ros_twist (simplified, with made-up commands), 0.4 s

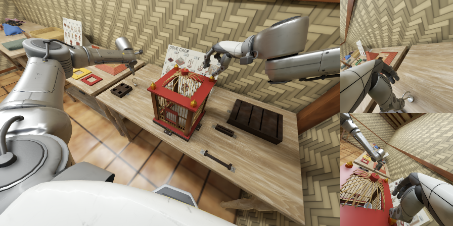R 617 0 333, 22 26 -94, 61 72 34, 33, tips 14 26 134, 26 75 135, 7 75 135, -11 44 71. L 791 531 136, 0 -1 -100, -75 -66 0, 50, tips 13 -18 134, 25 -84 136, 7 -84 135, -11 -43 71. Base. Camera 130 25 585, 61 20 -77, 31 -95 0

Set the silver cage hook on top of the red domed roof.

right_twist: {linear: {x: 0.000, y: 0.000, z: 0.000}, angular: {x: 0.00, y: 0.00, z: 0.00}}
right_gripper: {position: 0.033}
right_thumb: {thumb_x: 0.000, thumb_y: 0.000, thumb_z: 0.000}
right_index: {index_x: 0.000, index_y: 0.000, index_z: 0.000}
right_middle: {middle_x: 0.000, middle_y: 0.000, middle_z: 0.000}
right_ring: {ring_x: 0.000, ring_y: 0.000, ring_z: 0.000}
left_twist: {linear: {x: 0.009, y: 0.025, z: -0.101}, angular: {x: 0.00, y: 0.03, z: 0.10}}
left_gripper: {position: 0.050}
left_thumb: {thumb_x: 0.000, thumb_y: 0.000, thumb_z: 0.000}
left_index: {index_x: 0.000, index_y: 0.000, index_z: 0.000}
left_middle: {middle_x: 0.000, middle_y: 0.000, middle_z: 0.000}
left_ring: {ring_x: 0.000, ring_y: 0.000, ring_z: 0.000}
cmd_vel: {linear: {x: 0.000, y: 0.000}, angular: {z: 0.000}}
